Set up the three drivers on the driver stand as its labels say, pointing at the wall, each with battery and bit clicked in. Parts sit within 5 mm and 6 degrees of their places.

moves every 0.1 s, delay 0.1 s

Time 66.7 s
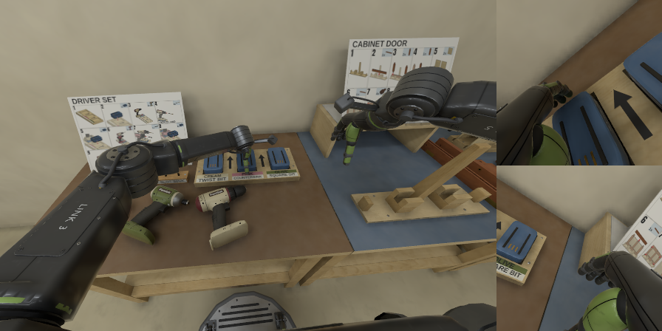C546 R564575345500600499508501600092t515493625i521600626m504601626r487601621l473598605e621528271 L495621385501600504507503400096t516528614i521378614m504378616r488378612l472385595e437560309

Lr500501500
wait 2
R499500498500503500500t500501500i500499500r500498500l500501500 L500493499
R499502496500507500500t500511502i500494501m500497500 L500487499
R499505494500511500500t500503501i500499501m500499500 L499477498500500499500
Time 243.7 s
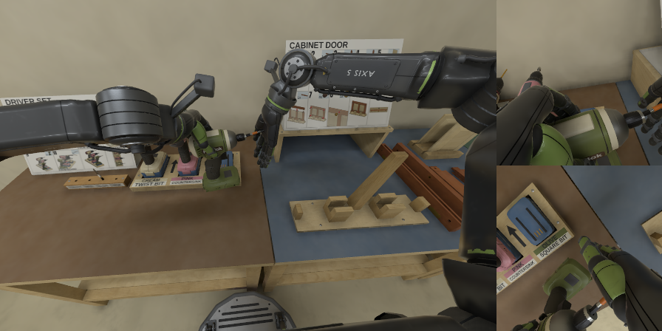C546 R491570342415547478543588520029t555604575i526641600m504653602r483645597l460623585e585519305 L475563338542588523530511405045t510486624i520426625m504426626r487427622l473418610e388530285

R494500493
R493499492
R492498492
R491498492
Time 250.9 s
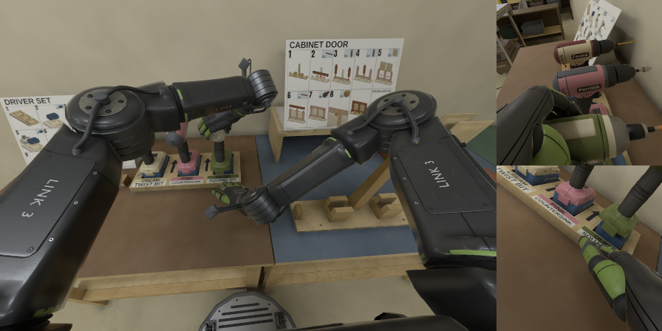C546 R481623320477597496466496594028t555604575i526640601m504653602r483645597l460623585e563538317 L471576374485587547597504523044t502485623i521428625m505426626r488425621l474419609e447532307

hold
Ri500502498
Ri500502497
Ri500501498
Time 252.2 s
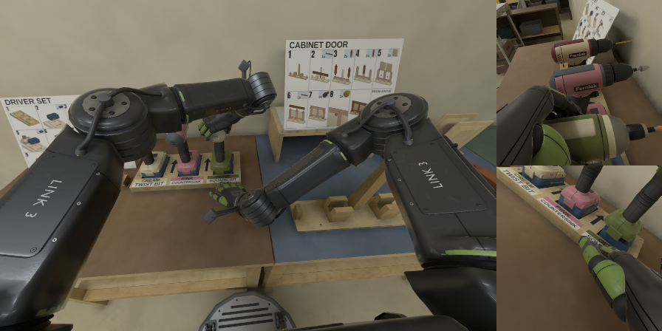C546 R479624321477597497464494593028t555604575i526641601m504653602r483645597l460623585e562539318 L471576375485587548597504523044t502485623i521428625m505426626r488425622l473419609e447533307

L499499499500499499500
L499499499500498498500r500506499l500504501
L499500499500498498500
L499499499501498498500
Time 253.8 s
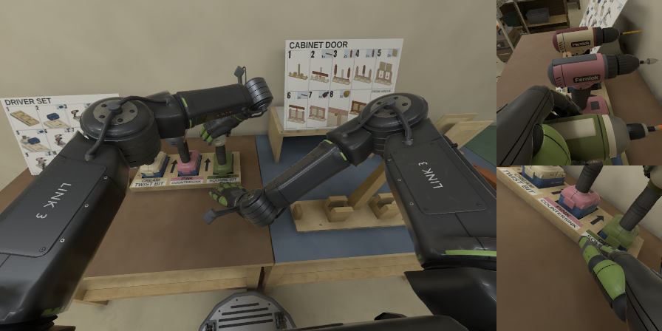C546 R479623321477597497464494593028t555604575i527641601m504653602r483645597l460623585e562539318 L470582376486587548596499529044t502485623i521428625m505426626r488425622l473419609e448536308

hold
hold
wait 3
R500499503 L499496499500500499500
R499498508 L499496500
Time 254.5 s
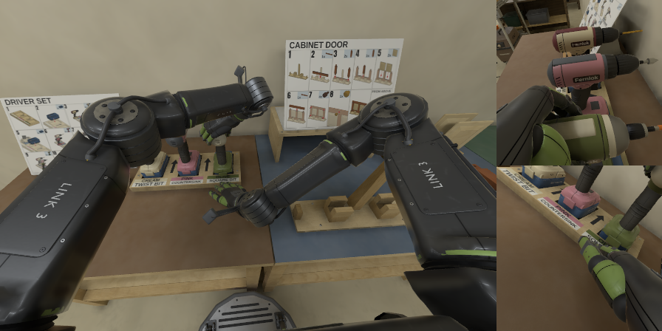C546 R479624321477597497464494593029t555604575i527641601m504653602r483645597l460623585e562539318 L471581376487587548596499529044t502485623i521428625m505426626r488425622l473419609e448536308

R499498513 L499496502
R499498517 L499497504
R499499519500500499500 L499497505
R499498519 L499496504501500499500
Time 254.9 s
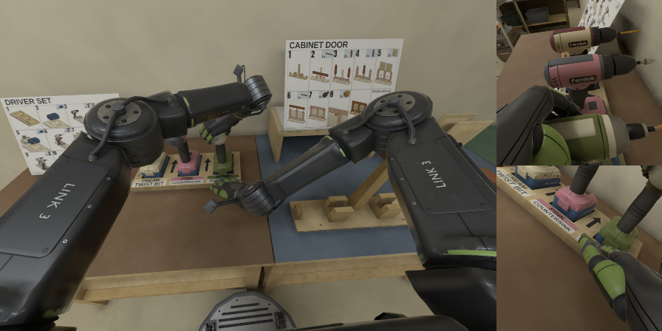C546 R479623329478597497464494593029t555604575i527641600m504653602r483645597l460623585e563537317 L470581379487587548596498529044t502485623i521428625m505426626r488425622l473419609e450537308

R499498514 L499496502
R499498510 L499496501
R500498505
hold
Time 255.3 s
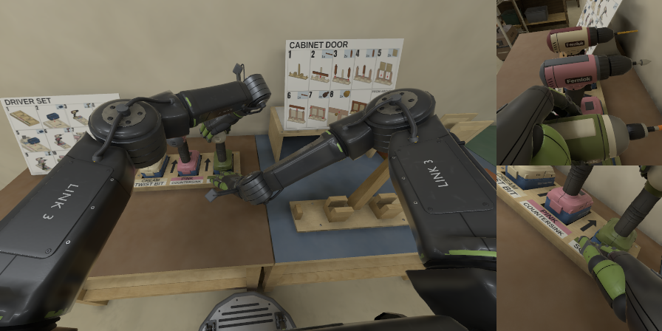C546 R479623334478598497464495593029t555604575i527641600m504653602r483645597l460623585e563537317 L470581380487587548596498529044t502485623i521428625m505426626r488425622l473419609e451537308

R500499499
hold
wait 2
R499499500
R499499502 L500496499
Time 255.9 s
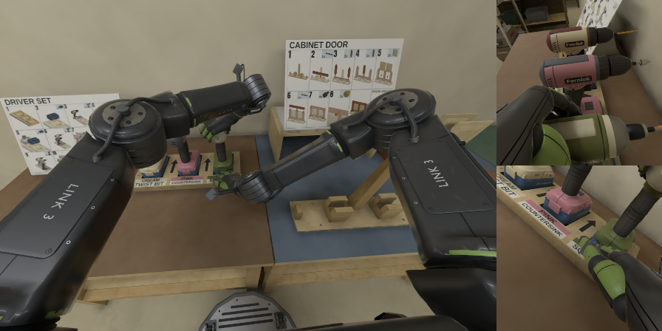C546 R479623334478598497464494593029t555604575i527641600m504653602r483645597l460623585e563537317 L470581380487587548596498529044t502485623i521428625m505426626r488425622l473419609e451537308

R499499504
R500499504 L500497499
R500498504 L500496499500500499500
R499498505 L500496499
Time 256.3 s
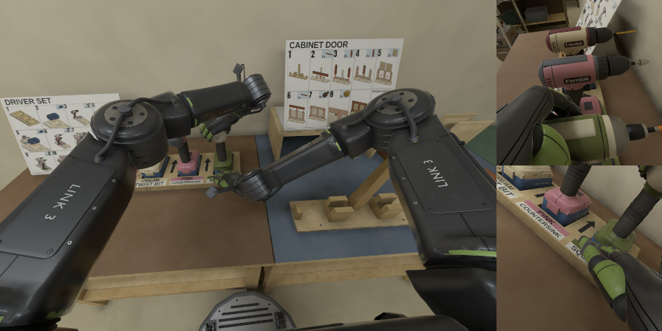C546 R479623336478598497464494593028t555604575i527641600m505652603r483645597l460623585e563537317 L470581381487587548596498529044t501485623i521428625m505426626r488425622l473419609e451537308

R499499506m499502498
R500499506
R500500507r499501499
R500500507500501499500m497506493
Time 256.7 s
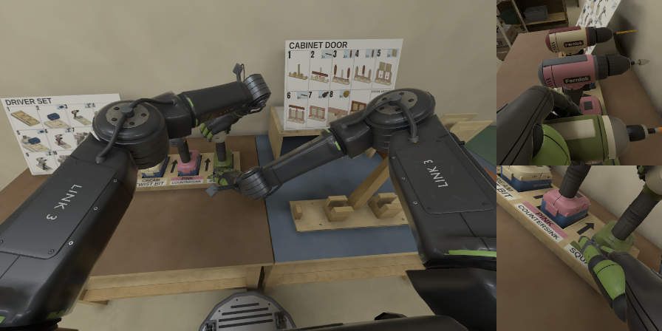C546 R478623338478597498463494593026t555604575i527641600m507649607r483643599l460623585e563537318 L470581381488587548596497529044t501485623i521428625m505426626r488425622l473418609e451537308

Rm496507491 Lt513454485r501507498l501504501
Rm495509490r498503496
Rm495507492
R500499506m494510489r498504495 Lt513454485r500506499l500502500
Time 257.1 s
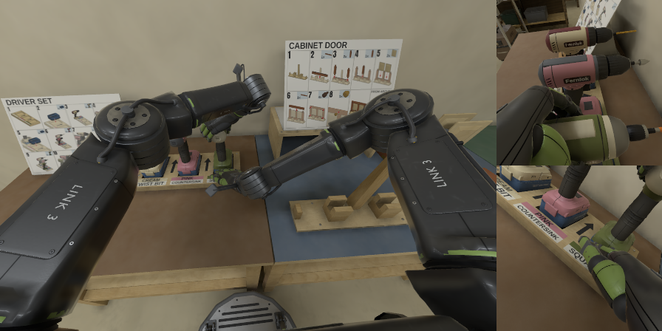C546 R478623338478598499463493593026t555604575i527641600m507648608r483643600l460623585e563537318 L470581381488587548596498529044t501485623i521428625m505426626r488425622l474418610e452538308

Rm494508490
Rm494510489r498505495
Rr499505494 L499497500
Rm494511487
Rm493512484
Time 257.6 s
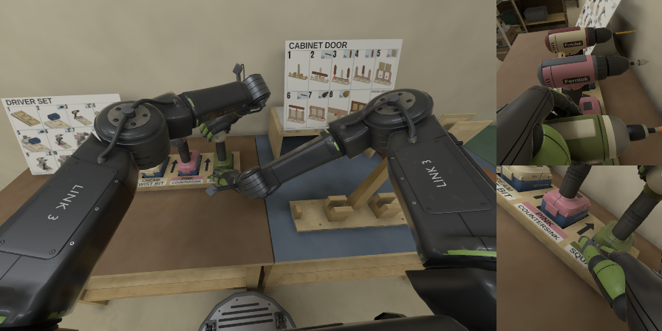C546 R478623338478598498463493593027t555604575i527641600m506649607r482644599l460623585e562537318 L470581382488587548596498529044t501485623i521428625m505426626r488425622l473418609e452538308

Rm493513483r499505493
Rm493514481
Rm493513482
R501497505m492513481r499505493 L500499499t507475496i499512497m500508498r500503499
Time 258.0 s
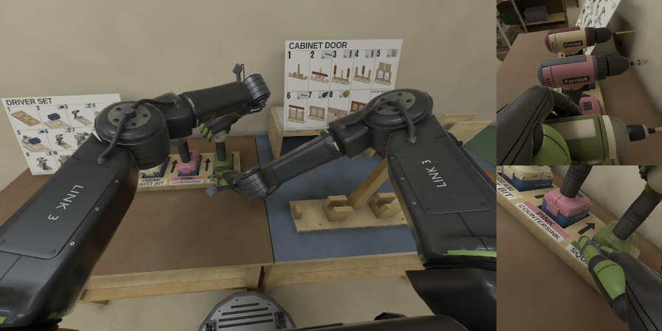C546 R478623338478598498463494593027t555604575i527641600m506650606r482644599l460623585e562537318 L470581382488587548596498529044t501485623i521428625m505426626r488425622l473418609e452538309

R501496501m492513481 Lt501500500i500501500m500501500r500501500l499500500
R503493494m492513480r500504493e502494499 L499499499t500502500i500498500m500498500r500498500l500498500
R506489485m493512480r501501498e505491498 Lt500503499i500496500m500495500r500495500
R511488476m498507488r501499500e510491497 L500499498500500500500t504507500i500489500m500489500r500491500l501493500
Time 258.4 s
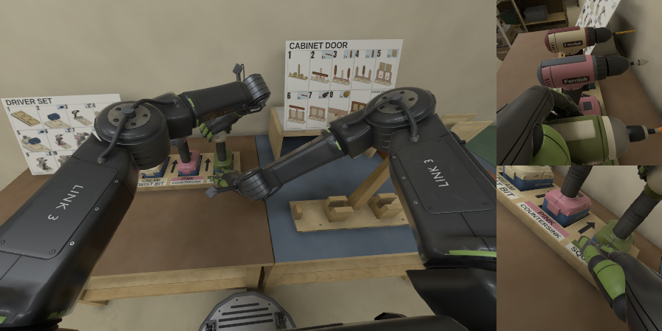C546 R479622334478598498464494593032t555604575i527641600m498660592r482646596l460623585e564535317 L470582382488587548596497529050t501489622i521426625m505424626r488423622l473417609e452538308

R516489469m505498503e516493496 L500499498t510518500i500478500m500479499r500481500l500485496
R517489472m506495508r500500499e515493495 Lt511521501i500479500m499478499r500478500l500484494
R514492480m505496506 Lt509513501r500484499l499487494
R509495489r500500499 Lt505504501i500492500r500492499l499493497
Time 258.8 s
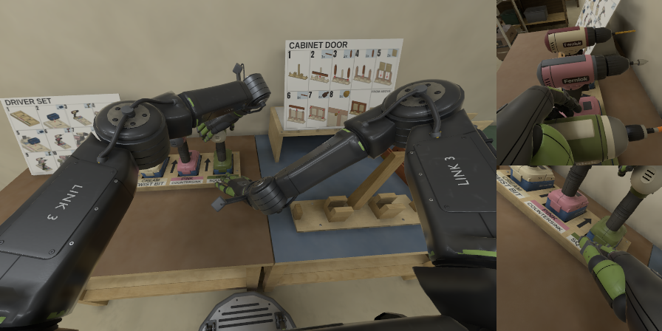C546 R485617324478598498464494593030t555604575i527641600m503656599r483643601l460623585e568533316 L470581381488587548596498529090t511508623i521404626m504402625r488403622l474403606e452537308

R503498495r500500499 Ll498497499
Lt502499501l499500500
Rr499504495
L499499498t501499500
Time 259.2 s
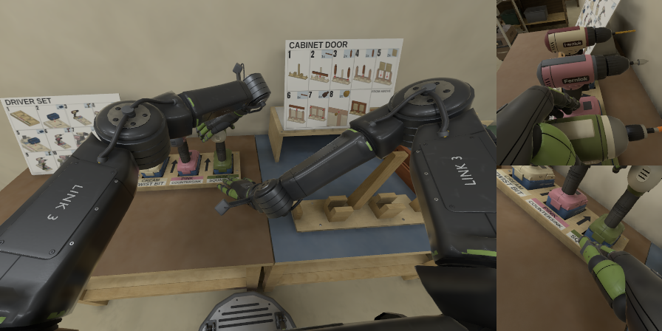C546 R487617323478598498464494593029t555604575i527641600m504654602r483640604l460623585e570532315 L470581382488587548596497529095t515508624i522398626m504399625r488398622l472400605e452537308

Ri500500499
Rr500504495 L500495496
L501490494
Ri500504495 L502482490
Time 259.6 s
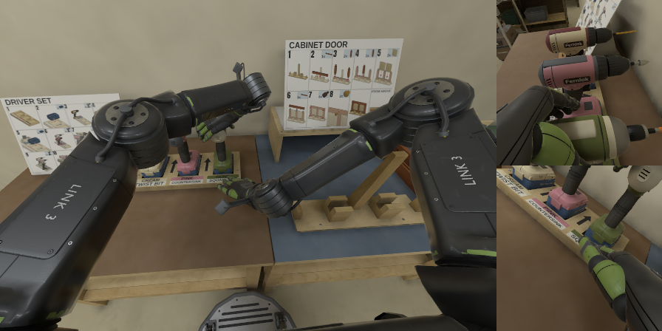C546 R487617322478598498464494593028t555604575i526639602m504654602r483642602l460623585e570532315 L470580380488587548596498529094t515508624i522398626m504399625r488398622l472400605e451536308

L503474485
L501469480
L497469477500502500500
L490471474500506500500e470472493
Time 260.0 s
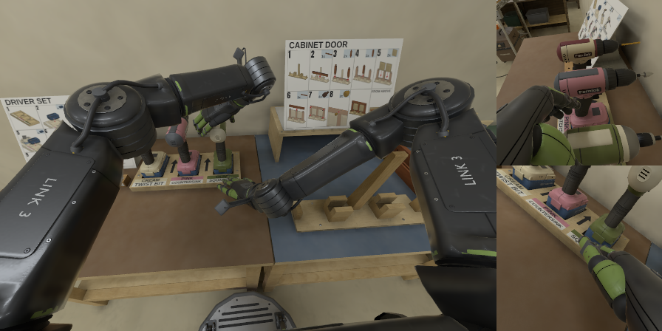C546 R487617322478598498464494593029t555604575i526640601m504654602r483642602l460623585e570532315 L471569374488587548596497528094t515507624i522399626m504399625r488398622l472400605e448531307

L480474470500510500500e458462486
L472478466499511500500e453457478
L469481465499512500500e455457471
L473485470499511500500e464463470
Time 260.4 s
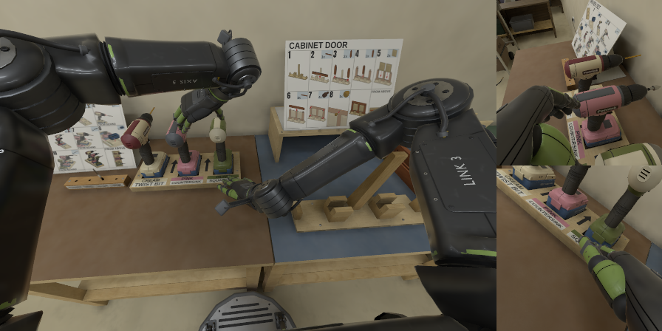C546 R487617323478598498464494593029t555604575i526641601m504654602r483642601l460623585e570532315 L463559361495586550599498514094t515508624i522399626m504399625r488398622l472400605e431515301

L481489478499508499500e477472475
L490493487499504500500e489484484
R501499500 L496497495499502500500e497494494
hold
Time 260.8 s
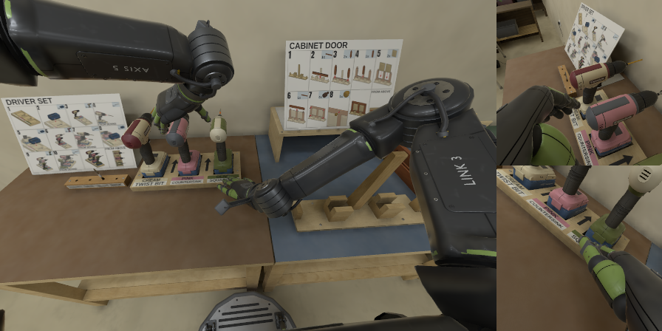C546 R487617323479598498464494593029t555604575i526641601m504654601r483642601l460623585e571532316 L456555354501586550600498503094t515508624i522399626m504399625r488398622l472400605e420503291

hold
hold
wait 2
L501498498
hold
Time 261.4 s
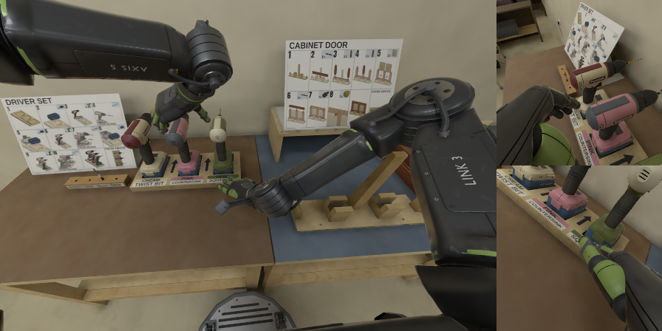C546 R487617323479598498464494593029t555604575i526641601m504654601r483642601l460623585e571532315 L456555354501587550600497503094t515508624i522399626m504399625r488398622l472400605e420502290

hold
hold
hold
hold
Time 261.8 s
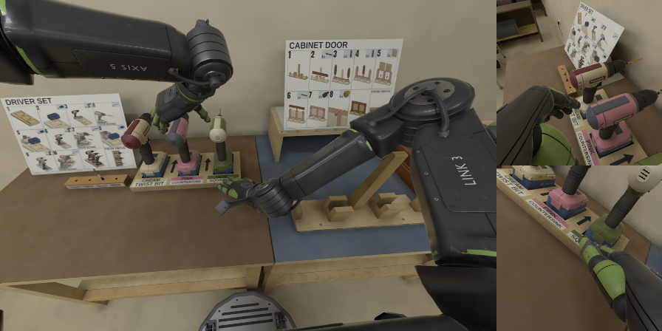C546 R487617323479598498464494593029t555604575i526641601m504654601r483642601l460623585e571532315 L456555354501587550600497503094t515508624i522399626m504399625r488398622l472400605e420502290

hold
hold
hold
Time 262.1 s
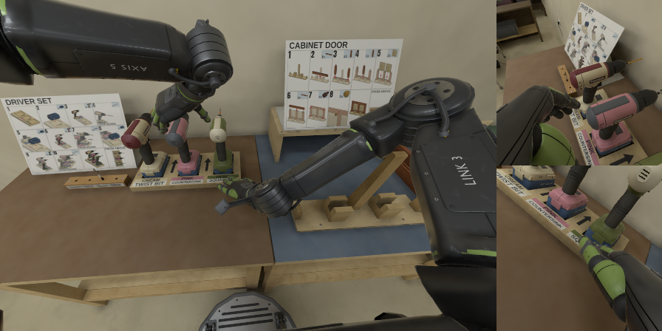C546 R487617323479598498464494593029t555604575i526641600m504654601r483642601l460623585e571532315 L456555354501587550600497503094t515508624i522399626m504399625r488398622l472400605e420502290

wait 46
Ri500500499
hold
hold
Ri501504495
hold
hold
hold
hold
Ri500503496
hold
hold
hold
hold
hold
hold
hold
hold
hold
hold
hold
hold
hold
Rr500500499
hold
Rr500500499
Rr499504495
hold
hold
Rr500504495
hold
hold
hold
hold
hold
hold
hold
hold
hold
hold
hold
hold
hold
hold
hold
hold
hold
hold
hold
hold
hold
hold
hold
hold
hold
hold
hold
hold
hold
hold
hold
hold
hold
hold
hold
hold
hold
hold
hold
hold
hold
Ri500500499
hold
hold
Ri501504495
hold
hold
hold
Ri500503496
done
